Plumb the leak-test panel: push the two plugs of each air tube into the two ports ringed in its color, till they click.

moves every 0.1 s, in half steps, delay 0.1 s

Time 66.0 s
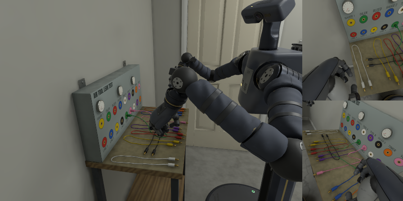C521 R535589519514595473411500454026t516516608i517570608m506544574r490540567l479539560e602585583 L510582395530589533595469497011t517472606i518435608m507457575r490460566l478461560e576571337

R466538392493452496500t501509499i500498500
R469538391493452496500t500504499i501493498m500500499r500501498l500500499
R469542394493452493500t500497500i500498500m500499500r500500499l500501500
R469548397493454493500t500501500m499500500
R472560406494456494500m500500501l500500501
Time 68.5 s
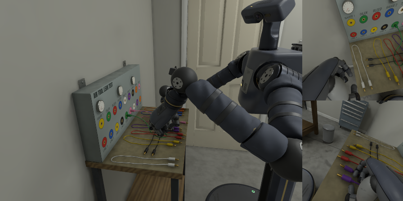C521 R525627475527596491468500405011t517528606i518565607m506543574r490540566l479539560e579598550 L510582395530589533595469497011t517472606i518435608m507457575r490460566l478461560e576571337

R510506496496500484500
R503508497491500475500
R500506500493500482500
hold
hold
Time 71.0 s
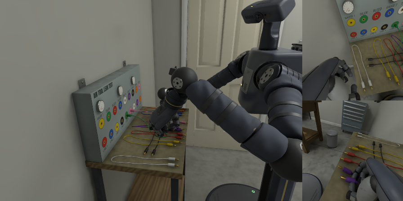C521 R527628474539591486468500405000t517534605i519556607m506543572r490540564l479539557e578599547 L510582395530589533595469497011t517472606i518435608m507457575r490460566l478461560e576571337

R500490503501506499500i505478484m500500497r500500497l501501498
R499472504504516499500m500500497l501501498
R492452511507532496500t503522486i505478485m500500497r500500497l501501498
R486440526511552491500t502519489i504481488m500500497r500500497l500500498
R482440536513564490500t502514492i503485491m500500497l500500498
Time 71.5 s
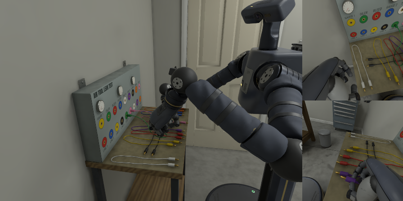C521 R526619477539590482446507416000t517535606i519557608m506543567r490540560l479540554e579597552 L510582395530589533595469497011t517472606i518435608m507457575r490460566l478461560e576571337

R479450541513568487500t502512493i503486492m500500497r500501497l500500498
R475460546510568484500t502515491i503484490m500500497l500500498
R474468547508570483500t503518489i504482488m500501498l500501498
R474472550505570483500t503520487i505480486r499501499
R474478550505568483500t503518490i504482489m500501499r499501499
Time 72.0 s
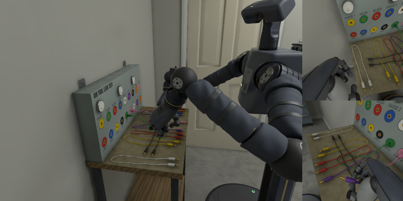C521 R519608489534587466408523467001t517535606i519556608m506544563r490541557l479541551e581593561 L510582395530589533595469497011t517472606i518435608m507457575r490460566l478461560e576571337

R474482550503568483500i504483489m500501499l500501499
R474486550498570482500t502513493i503487492m500501498r500501499
R474490550496570482500t502512494i503488493m500501499
R474494550496568482500r500502499
R474498550494568483500m500500501
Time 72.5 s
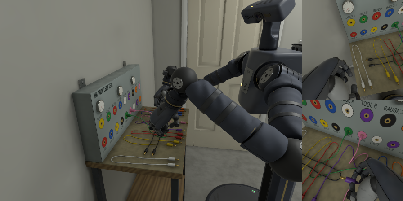C521 R511604502520582446412539528002t517534606i518557608m506545562r490542556l478542551e582591563 L510582395530589533595469497011t517472606i518435608m507457575r490460566l478461560e576571337

R474502550493570485500
R475508548489570486500
R475510548487568487500
R472512548486568489500
R471514547486568492500
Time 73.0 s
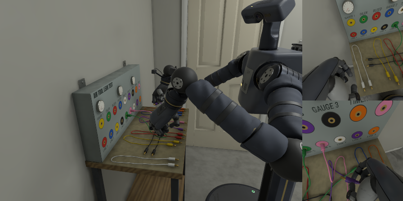C521 R502606515490574434452554569002t517534606i518557608m506545562r490543555l478542550e584594562 L510582395530589533595469497011t517472606i518435608m507457575r490460566l478461560e576571337

R468516547484570493500t502515492i503485491
R464516546484570496500t502514492i503486491e498510487
R457514544483568497500t502515492
R448510542483566500500t502517490i503483489
R447510535486556503500t502515492i503485491
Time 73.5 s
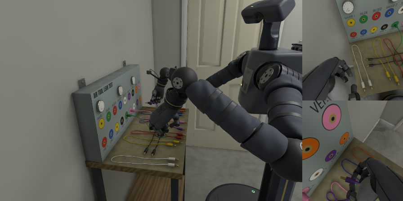C521 R490609528451565442502567574001t517535606i519556608m506545562r490543555l478542550e582597557 L510582395530589533595469497011t517472606i518435608m507457575r490460566l478461560e576571337

R454506522492540503500t502517490i503483489
R469502512496524501500t503519488i504481487
Rt503519489i504482488
R499498501t502515492i503485491m500500499
R501498501500500500500t501512494i502488493
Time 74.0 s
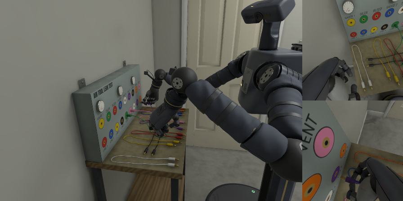C521 R482610531439562450516571569001t517535606i519556608m506545562r490543555l478542550e579596553 L510582395530589533595469497011t517472606i518435608m507457575r490460566l478461560e576571337

hold
R500500500
hold
hold
Rt505512494m500500501
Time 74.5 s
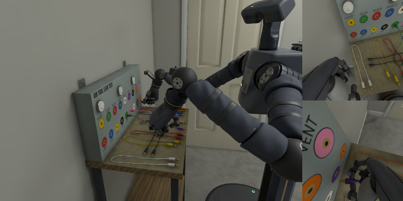C521 R482610531439562451516571569001t515535606i524555608m506545562r490543555l478542550e578596553 L510582395530589533595469497011t517472606i518435608m507457575r490460566l478461560e576571337

R499504501499508496500
R494516503496524484500
R489516506496526482500
R486508503498514490500
R489502503
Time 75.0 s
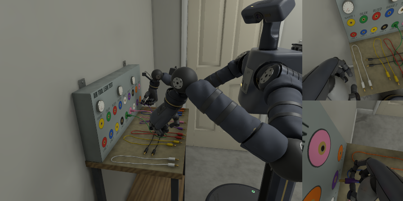C521 R480613532439567458532570564001t516535606i524556608m506545562r490543555l478542550e574593549 L510582395530589533595469497011t517472606i518435608m507457575r490460566l478461560e576571337

hold
R499498501t505513493i497488492
hold
hold
Rt504513493i502489494
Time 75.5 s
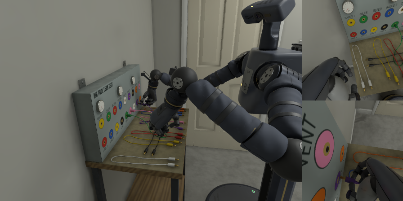C521 R479613532439567458533570564002t519534606i519556608m506545562r490543555l478542550e574593549 L510582395530589533595469497011t517472606i518435608m507457575r490460566l478461560e576571337

hold
hold
Ri495487491
hold
hold
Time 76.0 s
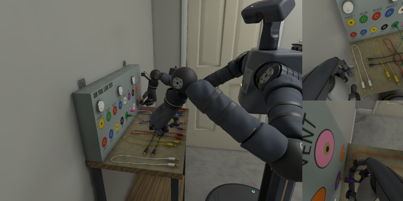C521 R479613532439567458532570564002t520534606i520557608m506545562r490543555l478542550e574593549 L510582395530589533595469497011t517472606i518435608m507457575r490460566l478461560e576571337

Ri501488493
Ri502489494
hold
R500496500501490504500t501514493i503488493
R499490496502476510500
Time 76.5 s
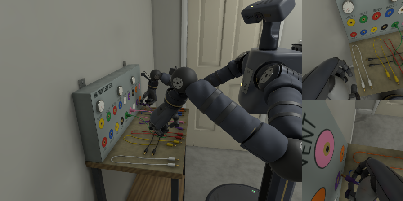C521 R479613532439566456530570565002t521534606i518557608m506545562r490543555l478542550e574593549 L510582395530589533595469497011t517472606i518435608m507457575r490460566l478461560e576571337

R499492496502478510500
R496496499t500514493i503487493
R493500502
R490498502
R492498503i503486492
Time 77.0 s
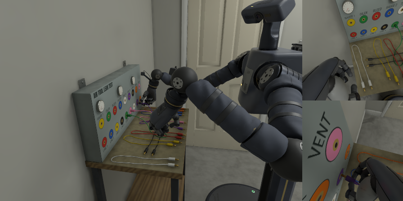C521 R478611532441564451520571568001t520535606i518557608m506545562r490543555l478542550e575593550 L510582395530589533595469497011t517472606i518435608m507457575r490460566l478461560e576571337

R490498504500500500500t502517491i504484490
R489496506501502501500t502520488i504481487
R489494509501504504500t503522486i505479485e499492507
R487492507500512506500t503524484i506477482
R484492504502524507500t503526483i506475480
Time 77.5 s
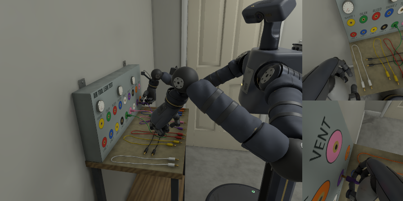C521 R478611533438564454522571567001t519535605i518557608m506545562r490543555l478542550e575592551 L511582395530589533595469497011t517472606i518435608m507457575r490460566l478461560e576571337

R480492503504530507500t504526482i507474479
R476492505506528506500t503526482
R475494503504518504500t504525484
R477496503500506500500
R482496502499498499500t505522487i507473477
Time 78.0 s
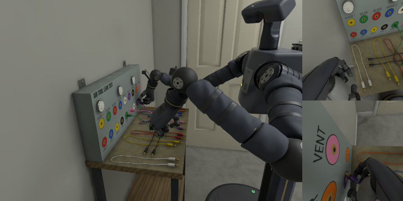C521 R473609534428562469532570564000t518542602i520550605m506546562r490543555l478542550e572591547 L510582395530589533595469497011t517472606i518435608m507457575r490460566l478461560e576571337

R489496500499496496500t504519488i505480485
R493498502t503516491i504484489
R494500503t503513494i503487492m500500499r500501499l500500499
R493500502i503486491r500500499
Rt503517490i504483488r499500500l500500501
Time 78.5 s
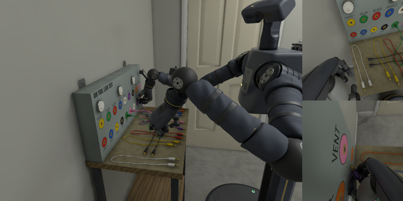C521 R471609534430563467532569564000t517542603i520550606m506545562r490544555l478542550e570589546 L510582395530589533595469497011t517472606i518435608m507457575r490460566l478461560e576571337

Rt504519488i505481486m500500501r500500501l500500501
Rt504522485i505479483r500500501
R497502500t505523483i506478481
Rt505522483i506479481
Ri506480481l501500500
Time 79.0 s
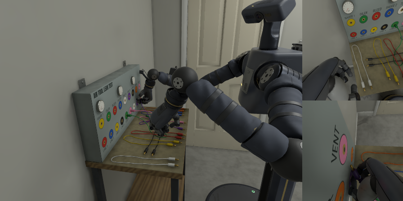C521 R471609534430563467532569564000t516543604i520550607m506545562r490543556l478542551e570589546 L510582395530589533595469497011t517472606i518435608m507457575r490460566l478461560e576571337

Rt505520483
Ri506481482
Rt505518485i506483484m500500499r500500499l500500499
Rt504514488i505487487m500501497r500501498l500501498
Rt503509492i504491492
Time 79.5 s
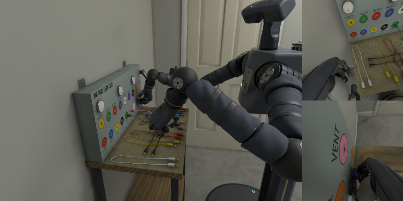C521 R471609533430563467532569564000t517542603i520550606m506546561r490544555l478542550e570589546 L510582395530589533595469497011t517472606i518435608m507457575r490460566l478461560e576571337

R499500501t502504495i502494495r499501498l500501498
Rt501499499i502500499m500501498r499501498
Rt500495501i501504502l499501499
Rt500494502i501506503m500499502r500500501l500499502
Rm500498505r500499504l501498504
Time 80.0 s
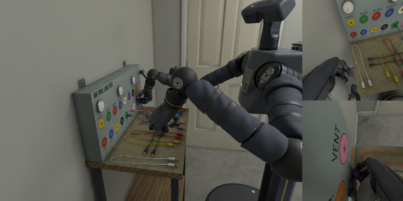C521 R471609533430563467532569564000t517538603i521552606m506546559r490544553l477544548e570589546 L510582395530589533595469497011t517472606i518435608m507457575r490460566l478461560e576571337

Rt501504499i501497499m500498507r500498505l502497505
Rt503517491i503486490r500498504
Rt505526482i505478481m500500502r500500501
R510500498500494500500t504522485i504481484m500501498r500501498l500501499
R527502495500486500500t504518488i505484488m500500497l500501498
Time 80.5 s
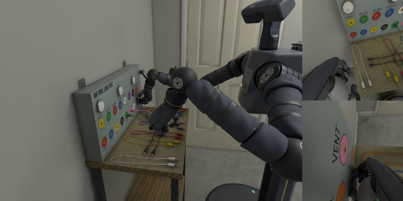C521 R472609533430563466531569565000t517541603i520551605m506545565r490542558l478541553e571590546 L510582395530589533595469497011t517472606i518435608m507457575r490460566l478461560e576571337

R542504494499480501500t503513491i504488491m500500497r500501498
R552504492497474500500t505520485i506481484m500501497r500501498l500501498
R549504492497476500500t505523482i506478481m500501499l500501499
R540504494499482501500
R521502495500490500500i506478481
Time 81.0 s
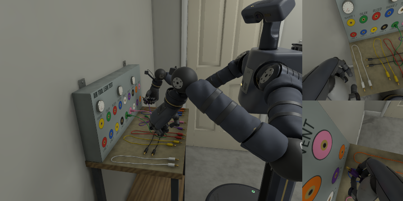C521 R484610531438562452517571569000t517541604i520550606m507546562r490544555l478542550e580597553 L510582395530589533595469497011t517472606i518435608m507457575r490460566l478461560e576571337

R507500498t505524482i506477480
Rl501500501
Rt505524481m500500501r500500501
Rt505525480i506477478
Rt506525480
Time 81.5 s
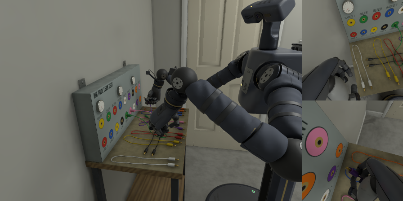C521 R485610531439562451517570569000t517542605i519550607m507546562r490544556l478542551e580597553 L510582395530589533595469497011t517472606i518435608m507457575r490460566l478461560e576571337

Ri506476478
Rt506525480
hold
R500500500i506475477
hold
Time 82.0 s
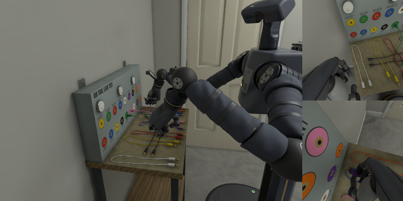C521 R485610531439562451517571569000t517542605i519551607m507546563r490544556l478542551e580597553 L510582395530589533595469497011t517472606i518435608m507457575r490460566l478461560e576571337

Rt504519486i504482485m500500498r500500498l500500499
Rt506525479i507476477
Ri506475477m500500499r500500499
Rm500500501
Rl500500501
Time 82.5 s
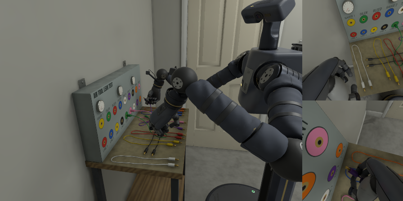C521 R485610531439562451517570569000t517542605i519551608m507546561r490543555l478542550e580597553 L510582395530589533595469497011t517472606i518435608m507457575r490460566l478461560e576571337

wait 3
Rr500500501
hold
hold
Rt504519486i504482485m500499501l501499500
Rt504516488i504485487m500500498r499501498l500500498
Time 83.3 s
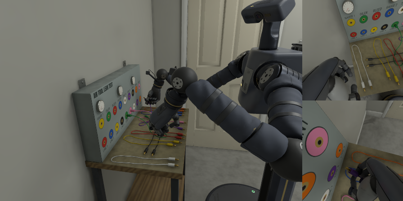C521 R485610531439562451517570569000t517542605i519551608m507545562r490543556l478542551e580597553 L510582395530589533595469497011t517472606i518435608m507457575r490460566l478461560e576571337

Rt503512491i503488491l500501498
Rt505522482i506478480m500501498
Rt506524479i507476477m500500501l501500500
Rt506525479r500500501l501499501
hold
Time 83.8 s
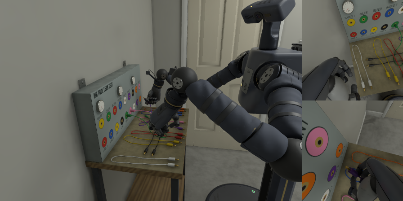C521 R485610531439562451517570569000t517542605i519550607m507546561r489544555l478542549e580597553 L510582395530589533595469497011t517472606i518435608m507457575r490460566l478461560e576571337

Rm500500501r500499501
Rt506525479i507475477l500500501
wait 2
Rl501500500
hold
Rt505519486i505482485
Rt504515489i504485488m500501498r500501498l500501498
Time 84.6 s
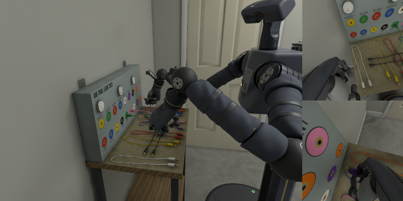C521 R485610531439562451517570569000t516542605i519551608m507546562r489543556l478542550e580597553 L510582395530589533595469497011t517472606i518435608m507457575r490460566l478461560e576571337

Rt503511491i503489491
Rt503509493i503491493m500501498r500501498
Rt504517487i505483485
Rt506524480i507477478m500499501r500500501l501499501
Rt506525480m500499502l501499502
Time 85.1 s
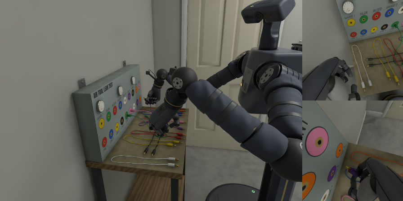C521 R485610531439562451517570569000t517541605i519550607m507547560r490544554l477543549e580597553 L510582395530589533595469497011t517472606i518435608m507457575r490460566l478461560e576571337

R510500498501496499500m500499502
R527500495504494496500i507476478
R547498495513484490500
R564496495525470483500t506525479i507476477m500500501e512488531
R561496501535460476500i507475477
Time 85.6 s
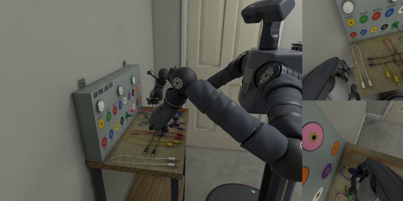C521 R493610530447569451514564575000t516542605i519550607m507545562r490544555l478542550e583597557 L510582395530589533595469497011t517472606i518435608m507457575r490460566l478461560e576571337

R547496506541454473500e486458531
R537496508545454471500t505520485i505481484m500500499r500500499l500501499e479438541
R534496511546456473500t505520484i506479482m500501497r500501498e478422546
R536506512548460474500t506525479i507476477m500500499r500500499e481422540
R536522512551462477500i507475477l500500501e483430528
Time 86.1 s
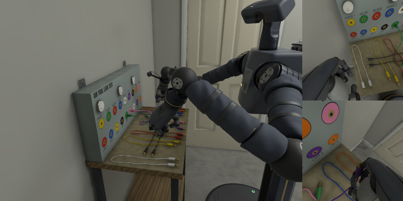C521 R506610533485594471489528595000t516542605i519550608m507546561r490544554l478543549e578580568 L510582395530589533595469497011t517472606i518435608m507457575r490460566l478461560e576571337

R528546508544468481500m500499502r500500501l501499501e487450516
R517564505528480488500r500500501e490468507
R509562503517490494500e494490500
R503544503508494497500
R500528500
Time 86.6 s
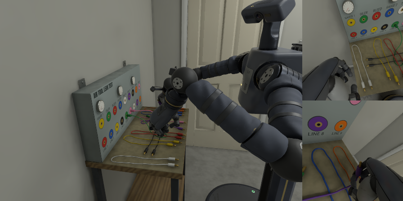C521 R512624536500600499471501596000t516542606i519550608m507545562r490544555l478542550e576574569 L510582395530589533595469497011t517472606i518435608m507457575r490460566l478461560e576571337

R501518499
R500510497500500500500t506524481i506477479
Rt505520485i505480483
R500500500t504516489i504483487m500501499r500500499
Rt503512492i503486490
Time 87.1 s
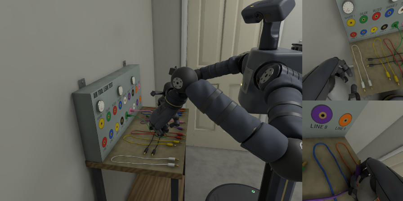C521 R512627536501600499470501595000t516542606i519550608m507545562r490544555l478542550e576575569 L510582395530589533595469497011t517472606i518435608m507457575r490460566l478461560e576571337

hold
Rm500500501r499500500
Rt502509494i502491493m500499502r500499502l500500501
Rt501496499i499505498m500498507r500497503l501498505
Rt501487499i498518500m500498507r500497508l501497506
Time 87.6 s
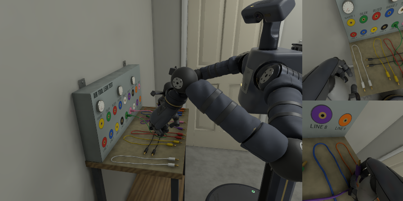C521 R512627536501600499470501595000t516541605i519550607m507545563r490543556l478542551e576575569 L510582395530589533595469497011t517472606i518435608m507457575r490460566l478461560e576571337

Rt500484501i497520501r500498509l501498505
Rt500482502i498518501
Rt500485502i499511500m499500506l500500502
Rt500488501i499507499
Rt500492501i500501500m500500504r500500501l500500502
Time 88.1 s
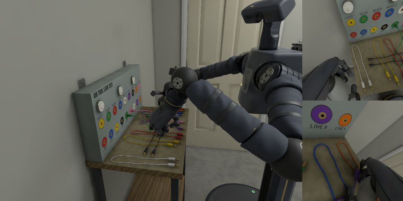C521 R512627536500600499470501595022t517521606i517574607m506543572r490540565l478539557e576575569 L510582395530589533595469497011t517472606i518435608m507457575r490460566l478461560e576571337

Ri500497501
Rt500499500l501500502
Rt500501500i500497500
Rt500502500
Rt500503500i500498500
